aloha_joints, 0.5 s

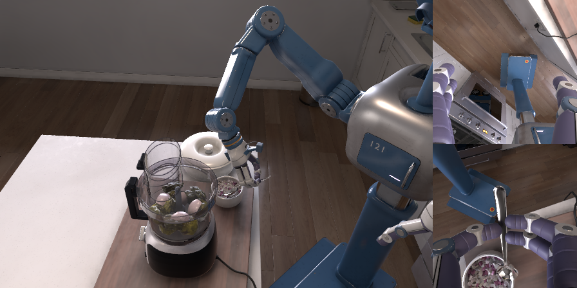R joints 157 47 116 -18 -57 -31, 406 -258 191, -21 53 -82, 88 47 8, 3, tips 0 -12 130, 12 8 130, -12 7 131. L joints 162 0 71 0 -90 90, 547 225 471, 0 0 -100, 0 -100 0, 126, tips 0 75 145, 12 -74 147, -12 -74 147. Torso joints 837. Camera 1008 227 988, -51 -57 -65, -75 66 1
[2.825, -0.001, 1.243, 0.001, -1.566, 1.571, 1.00, 0.000, 0.075, 0.145, 0.012, -0.074, 0.147, -0.012, -0.074, 0.147, 2.747, 0.822, 2.016, -0.309, -1.000, -0.541, 0.03, 0.000, -0.012, 0.130, 0.012, 0.008, 0.130, -0.012, 0.007, 0.131, 0.837]

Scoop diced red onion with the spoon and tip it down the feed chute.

[2.825, -0.001, 1.243, 0.001, -1.566, 1.571, 1.00, 0.000, 0.075, 0.145, 0.012, -0.074, 0.147, -0.012, -0.074, 0.147, 2.769, 0.933, 2.010, -0.324, -1.025, -0.255, 0.00, 0.000, -0.008, 0.127, 0.012, 0.006, 0.129, -0.012, 0.006, 0.130, 0.837]
